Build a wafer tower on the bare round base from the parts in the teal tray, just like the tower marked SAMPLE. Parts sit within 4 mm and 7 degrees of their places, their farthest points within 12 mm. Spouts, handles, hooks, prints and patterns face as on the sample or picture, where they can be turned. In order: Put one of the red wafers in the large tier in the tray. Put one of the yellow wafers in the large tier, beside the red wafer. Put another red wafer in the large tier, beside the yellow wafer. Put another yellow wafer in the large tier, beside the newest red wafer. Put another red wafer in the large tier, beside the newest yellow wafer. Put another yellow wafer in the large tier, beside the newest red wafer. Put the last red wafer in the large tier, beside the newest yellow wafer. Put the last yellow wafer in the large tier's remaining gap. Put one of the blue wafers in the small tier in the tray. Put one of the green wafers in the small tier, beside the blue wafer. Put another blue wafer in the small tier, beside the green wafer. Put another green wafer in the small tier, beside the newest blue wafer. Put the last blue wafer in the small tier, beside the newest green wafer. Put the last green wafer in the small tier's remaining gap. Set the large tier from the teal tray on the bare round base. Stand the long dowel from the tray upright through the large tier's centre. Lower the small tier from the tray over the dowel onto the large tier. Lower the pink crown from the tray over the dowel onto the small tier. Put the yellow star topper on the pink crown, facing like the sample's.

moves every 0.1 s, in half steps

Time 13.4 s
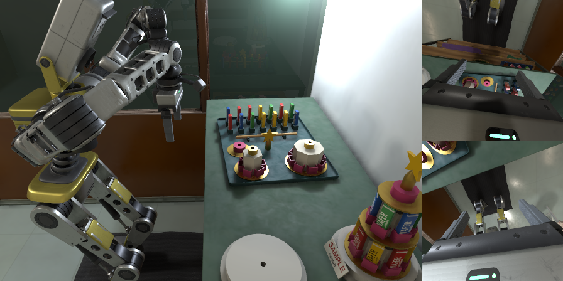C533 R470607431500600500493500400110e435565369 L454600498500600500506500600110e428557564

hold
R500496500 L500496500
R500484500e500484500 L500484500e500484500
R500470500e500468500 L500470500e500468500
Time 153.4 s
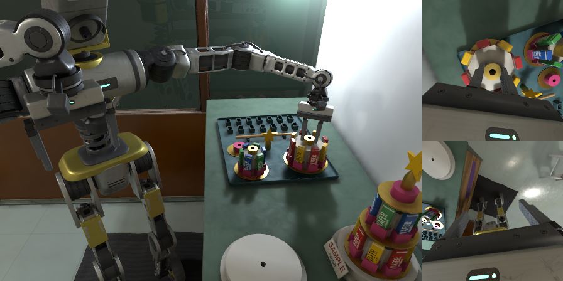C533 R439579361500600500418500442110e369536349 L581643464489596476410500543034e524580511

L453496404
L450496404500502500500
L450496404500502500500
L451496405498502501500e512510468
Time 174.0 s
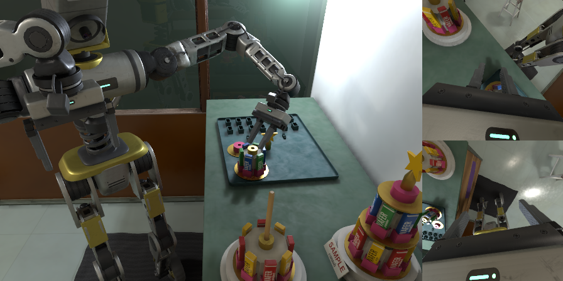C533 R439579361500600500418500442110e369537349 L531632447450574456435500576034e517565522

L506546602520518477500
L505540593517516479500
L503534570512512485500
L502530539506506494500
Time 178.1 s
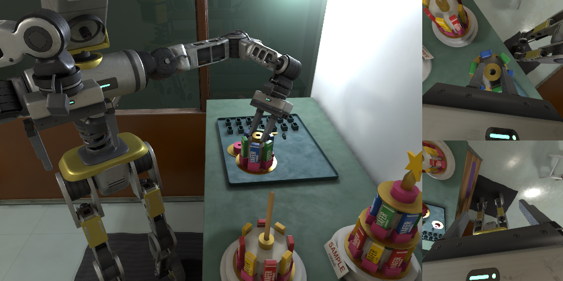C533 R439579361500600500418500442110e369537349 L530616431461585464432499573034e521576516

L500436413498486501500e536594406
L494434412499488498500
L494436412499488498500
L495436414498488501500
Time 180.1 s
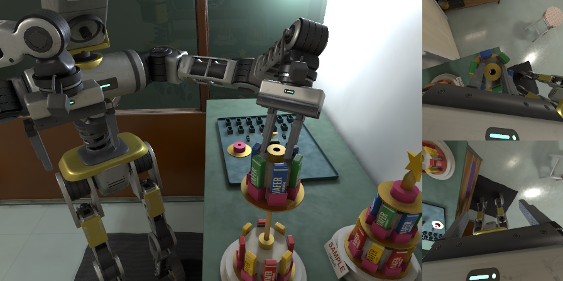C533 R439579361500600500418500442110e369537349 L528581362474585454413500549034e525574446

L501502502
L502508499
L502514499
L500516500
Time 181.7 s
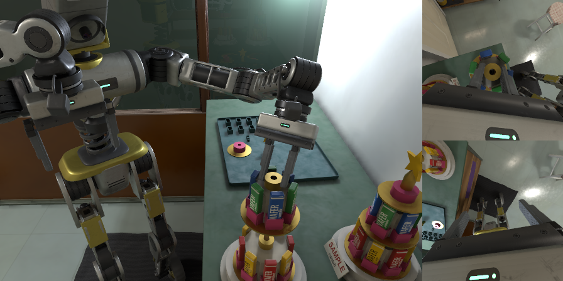C533 R439579361500600500418500442110e369537349 L528601362474585454413500549034e526585451

L500576500
L499572503
L501558502
L500542500
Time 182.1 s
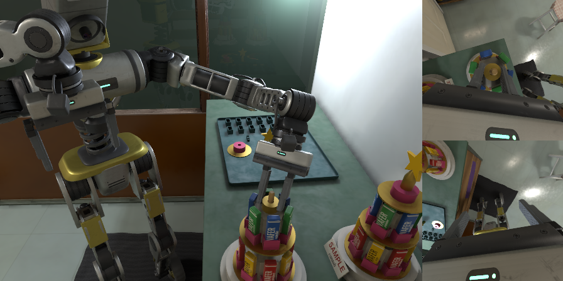C533 R439579361500600500418500442110e369537349 L528616362474585454413500549034e526592454

L500528500
L500516500
L500506500
hold
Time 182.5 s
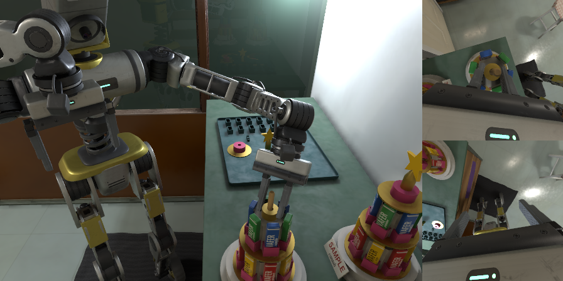C533 R439579361500600500418500442110e369537349 L528621362474585454413500549034e525594455

L498500501
hold
L500502500500500500510
L500502500500500500507
hold
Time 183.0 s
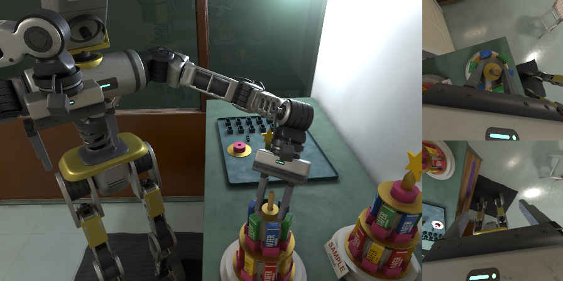C533 R439579361500600500418500442110e369537349 L528621362474585454413500549041e526594455

hold
L500496500
L500480500
L498458501
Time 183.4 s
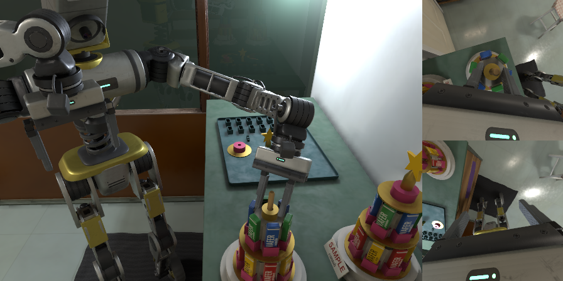C533 R439579361500600500418500442110e369537349 L528618363474585454413500549041e526594455

L499428506
L500410514
L499434549502498499500
L498470583506496498500
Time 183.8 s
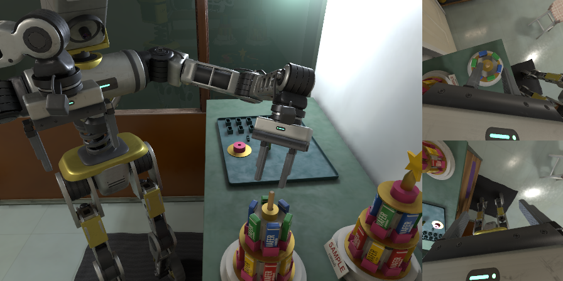C533 R439579361500600500418500442110e369537349 L528603370475586454412501548041e528587457

L498508602508496497500
L498532605508496497500
L498546605508496497500
L497550603508498497500
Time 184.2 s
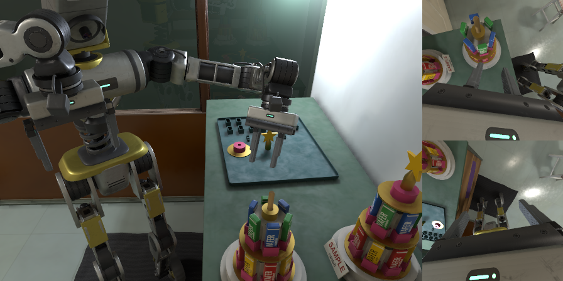C533 R439579361500600500418500442110e369537349 L527610393479588458411501545041e530589479

L497552603509498496500
L497550600509496496500
L497548600508496497500
L496550602508496497500
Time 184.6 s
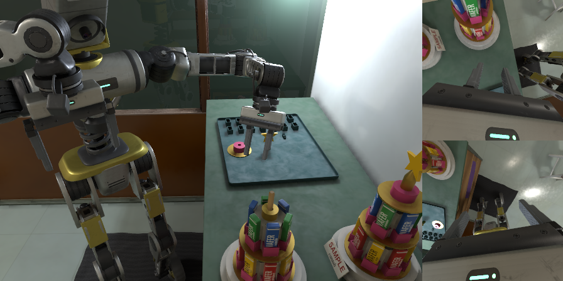C533 R439579361500600500418500442110e369537349 L527621415483591463410501543041e527585503

L496550602509496496500
L497548600509496496500
L498548602508496497500
L498548602508496497500
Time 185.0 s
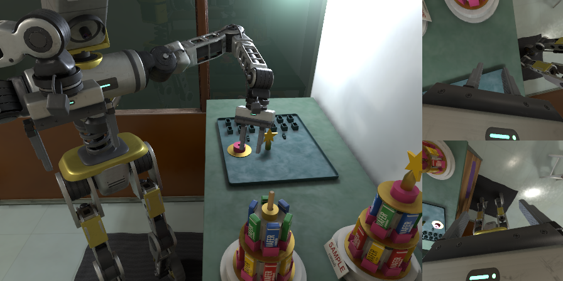C533 R439579361500600500418500442110e369537349 L526632438487594468408501540041e517567522

L498548602508496497500
L497548600509496499500
L497548600511496498500
L497548600509496496500
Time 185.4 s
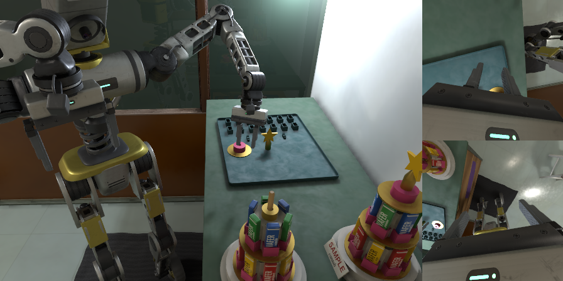C533 R439579361500600500418500442110e369537349 L525643460490596474407500537041e506553530

L498548602509496496500
L497548603508498497500
L497548600508496497500e475486512
L499548599509496496500e481494511
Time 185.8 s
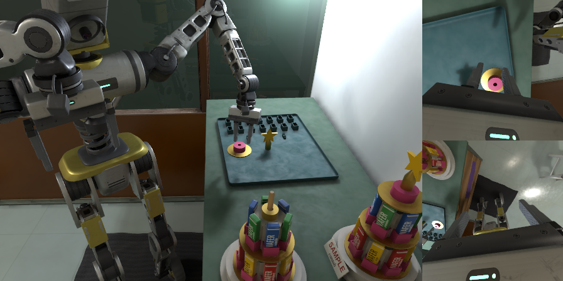C533 R439579361500600500418500442110e369537349 L525653483493598479406500534041e499547532

L498544590508496497500
L497538579506498498500
L497532553504498499500
L499526527
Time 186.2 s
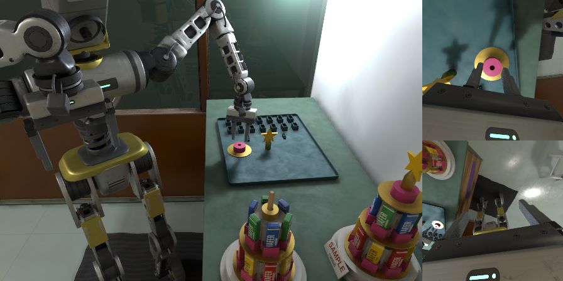C533 R439579361500600500418500442110e369537349 L524661498494598483405500532041e497547534

L501518512
L499512503
hold
hold
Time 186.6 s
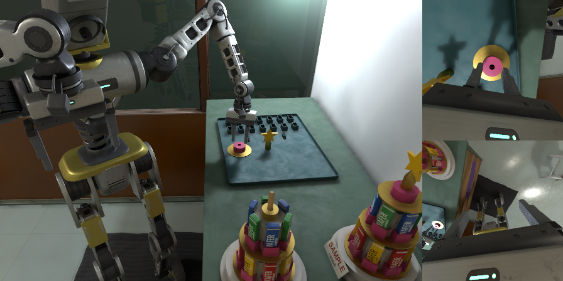C533 R439579361500600500418500442110e369537349 L524664498494598483405500532041e499548534

hold
L499508498500500500529
L498516497
L499526498
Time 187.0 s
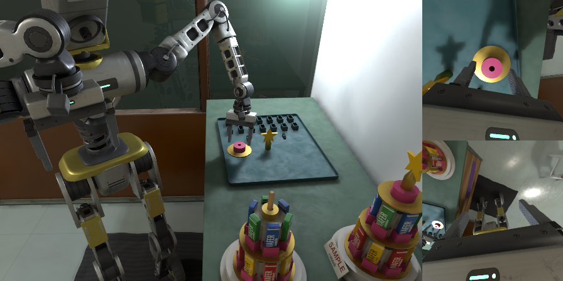C533 R439579361500600500418500442110e369537349 L524666498494598483405500532070e500549533

L500534500
L501528497
L500518500
L498508501
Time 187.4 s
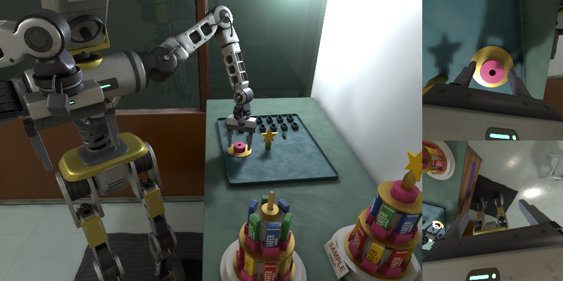C533 R439579361500600500418500442110e369537349 L524671498494598483405500532070e504553532

hold
hold
L502500499500500500474
hold
hold
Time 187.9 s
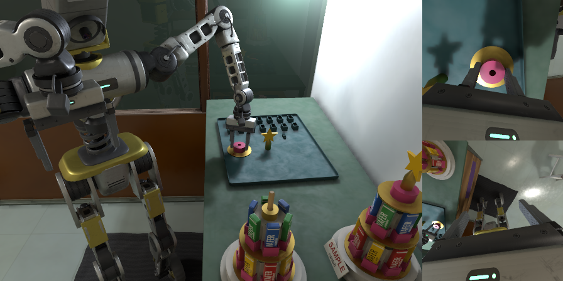C533 R439579361500600500418500442110e369537349 L524671498494598483405500532049e504553532

hold
L500490500
L500472500
L499452488
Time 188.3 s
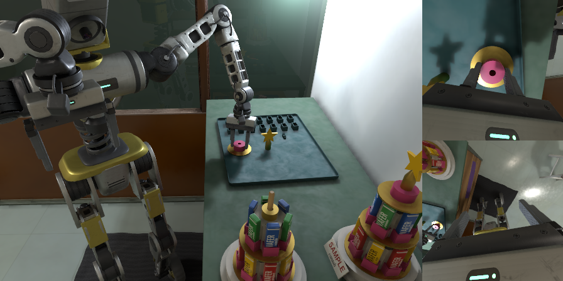C533 R439579361500600500418500442110e369537349 L524669498494598483405500532048e502551532

L502436463
L502432438
L502440417e499490496
L503448407
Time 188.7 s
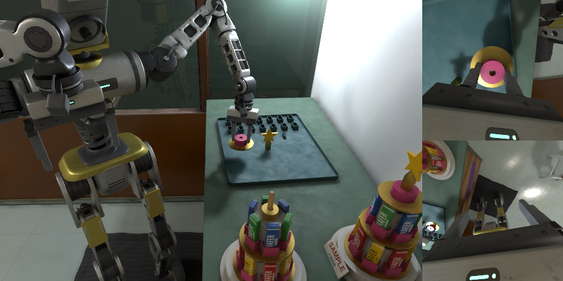C533 R439579361500600500418500442110e369537349 L524655485494598484405500532048e499546532

L503452404
L503452404
L503452404
L503452404
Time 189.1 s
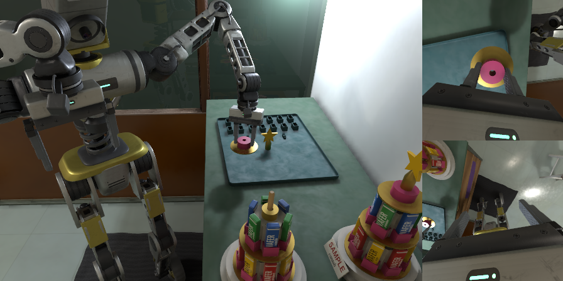C533 R439579361500600500418500442110e369537349 L525644464494599484405500532048e505550529

L503450404
L503450404
L504450406
L506450405
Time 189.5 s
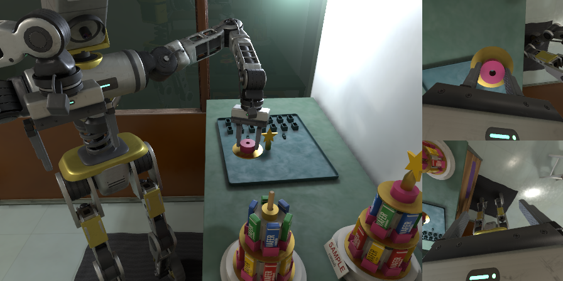C533 R439579361500600500418500442110e369537349 L525633443494598484405500532048e516565522

L505452403
L503452404e548614391
L503452404e537582379
L502450405
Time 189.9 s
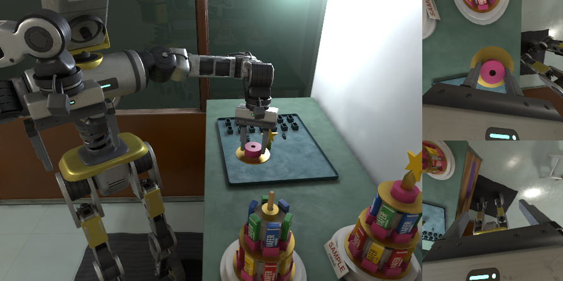C533 R439579361500600500418500442110e369537349 L527621422494598483405500532048e527589499

L500452406e520514383
L502452405e516478391
L503450404e511456401
L502450405e505442410
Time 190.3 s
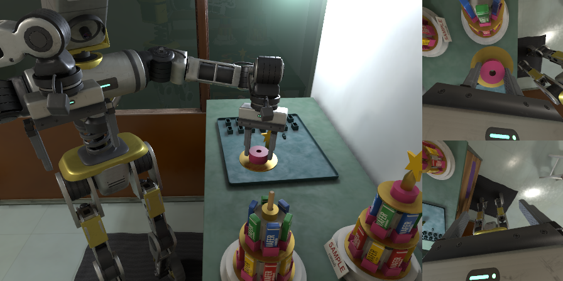C533 R439579361500600500418500442110e369536349 L527611400494599484405500532048e531587474

L503452404e497436413
L504456401e488440410
Re500500500 L503460400e477448407
L503468404e469460410
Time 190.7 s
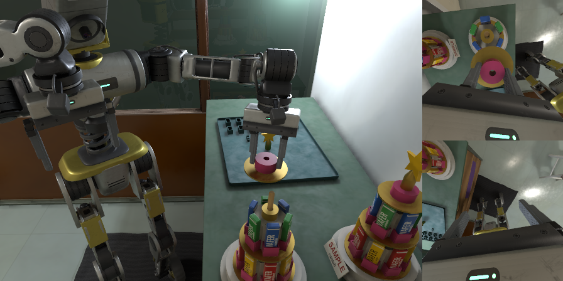C533 R439579361500600500418500442110e369536349 L528601379494599484405499532048e528574454

L504478413
L502494434
L502512460
L502518482
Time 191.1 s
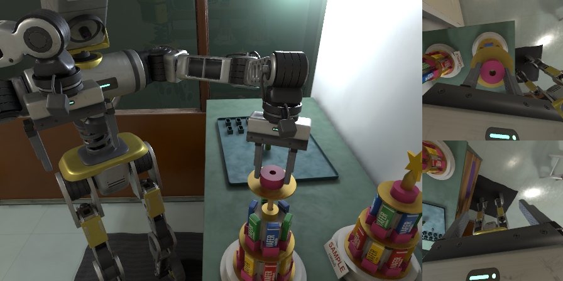C533 R439579361500600500418500442110e369536349 L528599364494599484405500532048e521569440

L501516494
L499510498
L500504500
hold
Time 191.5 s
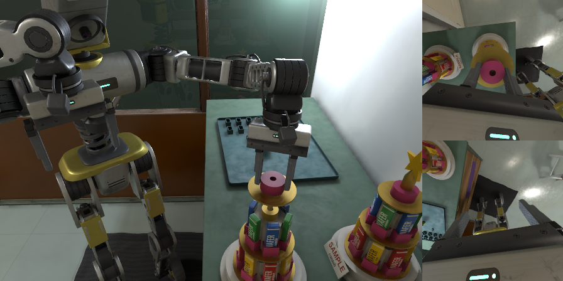C533 R439579361500600500418500442110e369536349 L529601363494598483405500532048e521571440

hold
L502508499
L502518499
L502530499
L500538500
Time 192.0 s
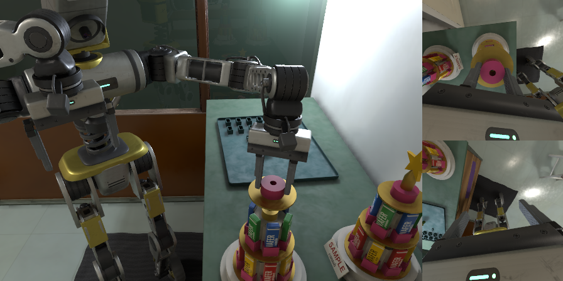C533 R439579361500600500418500442110e369536349 L529605363494598483405500532048e522572440

L498546501
L498548501498500501500
L500536500
L500520500
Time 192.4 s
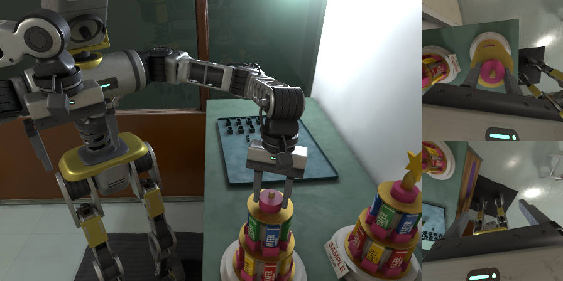C533 R439579361500600500418500442110e369536349 L529614363494598483405500532048e523578442

L500508500
hold
hold
L500502500500500500522
